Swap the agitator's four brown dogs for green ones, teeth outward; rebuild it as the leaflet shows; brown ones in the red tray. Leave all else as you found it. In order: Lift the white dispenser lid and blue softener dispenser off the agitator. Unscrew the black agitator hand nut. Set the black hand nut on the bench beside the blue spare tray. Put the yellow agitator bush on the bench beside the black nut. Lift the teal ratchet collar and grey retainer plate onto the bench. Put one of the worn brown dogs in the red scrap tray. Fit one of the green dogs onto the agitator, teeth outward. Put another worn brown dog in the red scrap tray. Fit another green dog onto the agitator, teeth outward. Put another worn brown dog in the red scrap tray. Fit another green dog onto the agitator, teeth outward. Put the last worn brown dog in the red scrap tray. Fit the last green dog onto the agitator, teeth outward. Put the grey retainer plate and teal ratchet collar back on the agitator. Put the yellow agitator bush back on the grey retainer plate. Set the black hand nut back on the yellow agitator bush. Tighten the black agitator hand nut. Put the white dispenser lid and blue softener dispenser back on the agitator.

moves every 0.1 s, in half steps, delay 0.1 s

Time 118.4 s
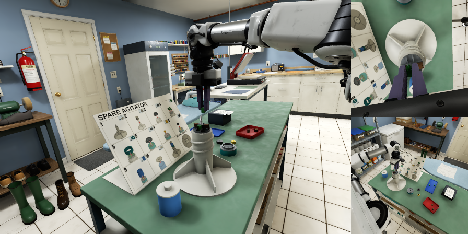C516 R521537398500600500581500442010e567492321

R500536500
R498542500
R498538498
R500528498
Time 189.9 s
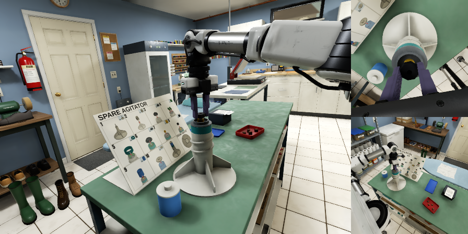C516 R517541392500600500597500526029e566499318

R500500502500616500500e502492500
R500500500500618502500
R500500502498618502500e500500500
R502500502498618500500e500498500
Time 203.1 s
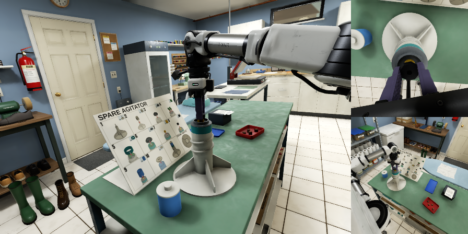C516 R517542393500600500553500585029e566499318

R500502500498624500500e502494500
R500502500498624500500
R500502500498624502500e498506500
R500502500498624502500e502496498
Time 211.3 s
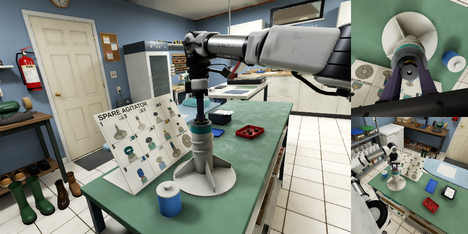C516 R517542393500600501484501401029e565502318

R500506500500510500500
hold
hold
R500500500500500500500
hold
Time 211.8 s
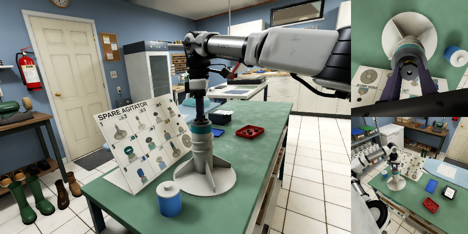C516 R517542393500600500477500403029e565502318

hold
hold
R500500500500500500511
hold
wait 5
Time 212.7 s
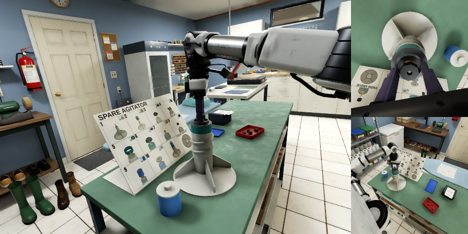C516 R517542393500600500477500403040e565502318

R498486498e506476502
R496470496500500500506e512454505
R489462483500498500500e514458501
R476468468500494500512
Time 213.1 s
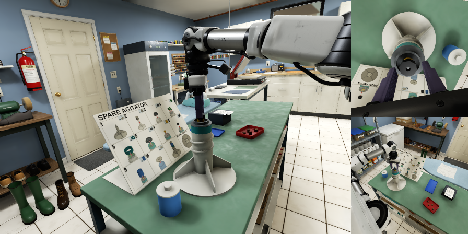C516 R516537391500600500477500403046e567495318

R454488445500488500500
R437508426500484500514
R426522411500482500500
R420526404500480500512
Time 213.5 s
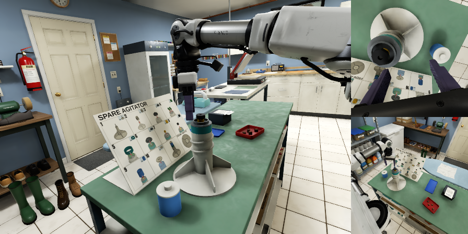C516 R506537380500600500486500401072e568496317

R422538407498480502500
R428554415498482502504
R444580434500486500500
R461604453500490500500
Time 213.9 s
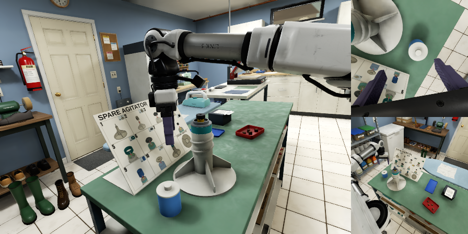C516 R490546361500600500499500400088e568501315

R478614474
R491610491
R498590500
R500564502
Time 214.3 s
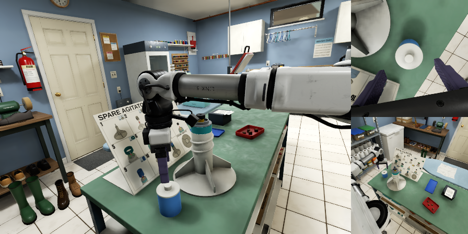C516 R486570356501600500502500400088e566514314

R500534500
hold
hold
hold
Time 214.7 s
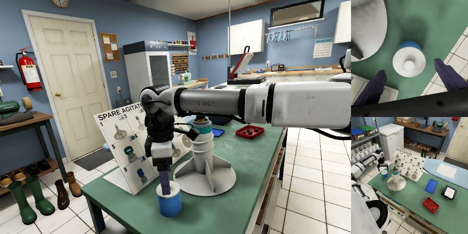C516 R486575356500600500502500400088e566516314

R502514500
R502530500
R502546500
R500554502
R500554502
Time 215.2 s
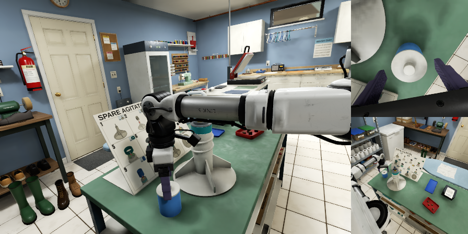C516 R487582356500600500502500400088e566521313

R500548500
R500534500
R500524500
R500512500
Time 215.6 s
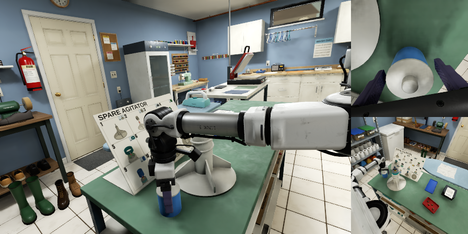C516 R487590356500600500502500400088e566524314

hold
hold
R500500500500500500472
hold
hold
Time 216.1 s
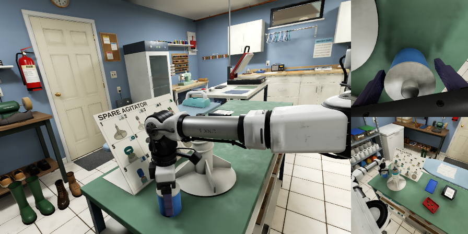C516 R487592356500600500502500400088e566525314

hold
hold
hold
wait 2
R500480500500500500490
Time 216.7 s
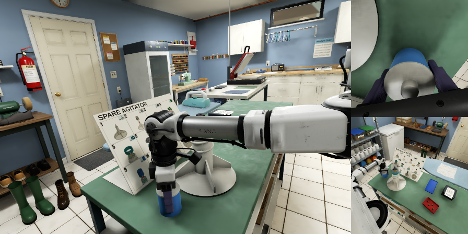C516 R487592356500600500502500400067e566525314

R500458500
R500428500
R500406500
R500386500
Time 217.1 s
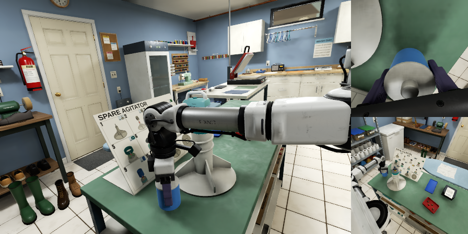C516 R487581357500600500502500400066e566518313

R500378500
R500376498
R502376502
R509382515
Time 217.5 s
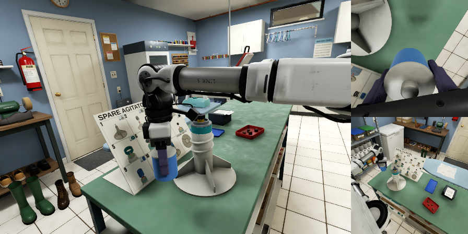C516 R487556356500600500503500400066e567505315

R516392529
R531414552
R543434573
R554458592500500500500
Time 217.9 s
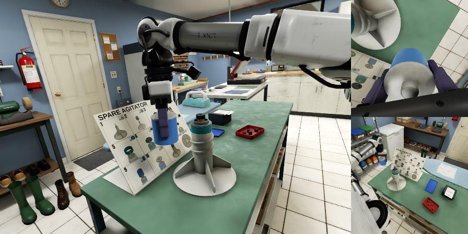C516 R490537362500600500503500400066e567497318

R559474600
R560486598
R552492588
R540498567
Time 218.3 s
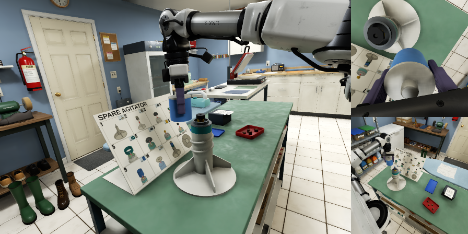C516 R503530384500600500503500400066e566491322

R525502544
R513502521
hold
R500500502
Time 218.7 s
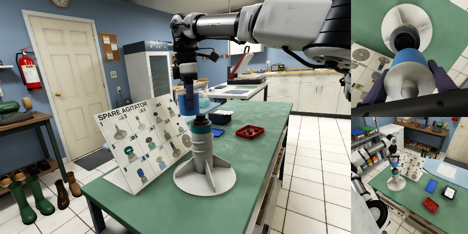C516 R508530392500600500503500400066e565491324

hold
R504500500
R520500499
R536502500
R542510503
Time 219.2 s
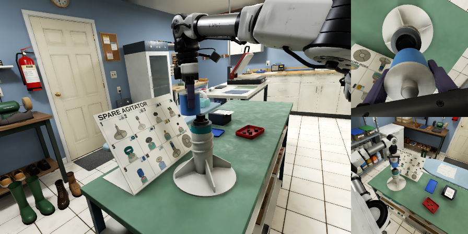C516 R511530392500600500503500400066e566491322

R538520503
R522530501
R508532501
R500528500
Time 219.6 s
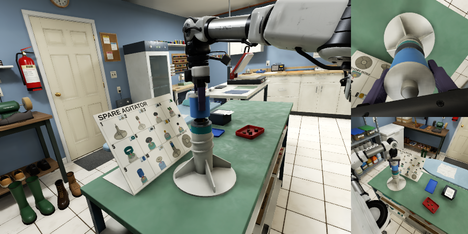C516 R517535393500600500503500400066e567493319

R500518500
R500514500
R500512500
R500508500
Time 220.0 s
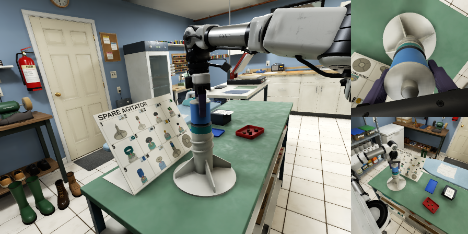C516 R517539393500600500503500400066e567495319

hold
hold
R500502500500500502522
hold
hold
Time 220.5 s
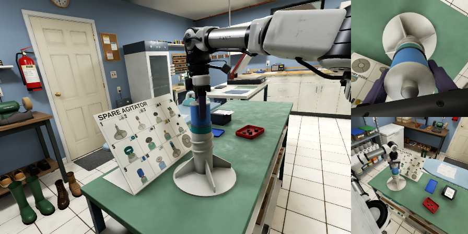C516 R517540393500600500503500400066e567495318

hold
hold
hold
R500488500
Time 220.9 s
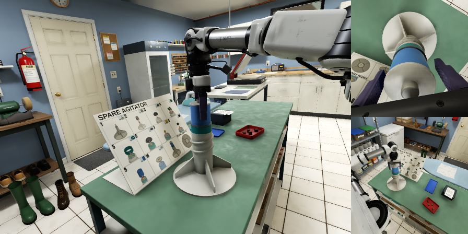C516 R517540393499600500503500400088e567495318

R500472500
R500446500
R500422500
R506416502e509454517
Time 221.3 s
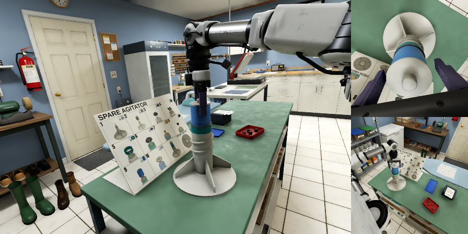C516 R517532393499600500503500400088e568490320

R513428509e505464516
R531448520500500500506e499484512
R552472534e495498508
R571488547500500498513e493502508
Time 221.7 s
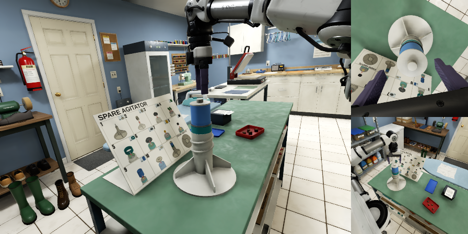C516 R521518396499600500503500400088e568486322

R585494554
R588496556500500500506e491498515
R584498556e489496519
R573498547500500498503e485500521
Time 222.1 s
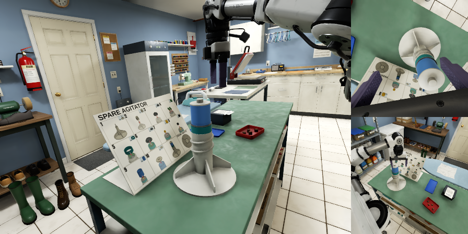C516 R539517407499600500503500400107e567485325

R554498536e485502519
R533500520e489504511
R513500509502500500500
hold
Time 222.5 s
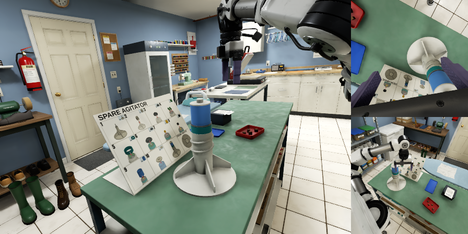C516 R549517413500600499503499400110e565485328

hold
hold
hold
hold
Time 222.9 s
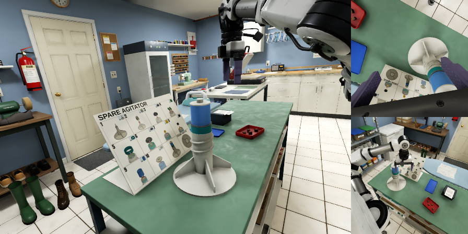C516 R549517413500600500503500400110e565485328

hold
hold
hold
hold
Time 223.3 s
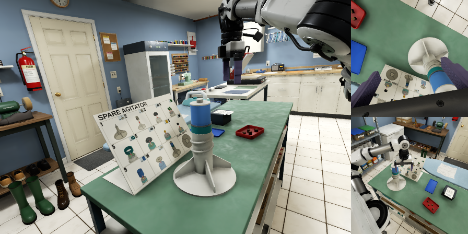C516 R549517413500600500503500400110e565485328

hold
hold
hold
hold
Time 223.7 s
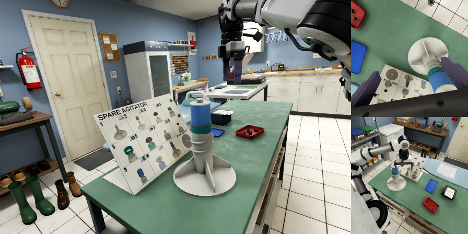C516 R549517413500600500503500400110e565485328

done
